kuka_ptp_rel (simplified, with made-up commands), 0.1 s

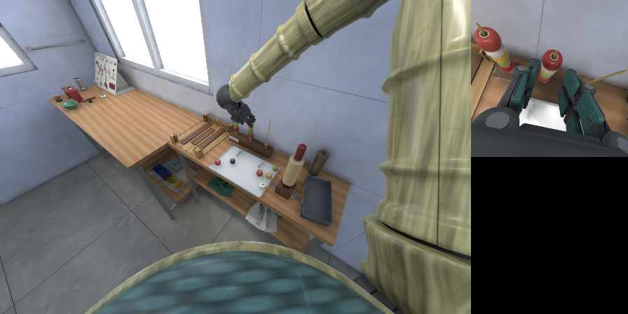R joints 137 11 32 108 90 59 -57, 799 -136 204, 48 -43 -77, -67 -75 0, 40. Torso joints 573. Head -6 46. Camera 131 -8 642, 69 -7 -72, -10 -99 0

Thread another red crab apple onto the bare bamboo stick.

PTP_REL {A1 0.11, A2 -0.69, A3 0.01, A4 1.90, A5 0.15, A6 0.76, A7 3.61}
GRIP(38.2)
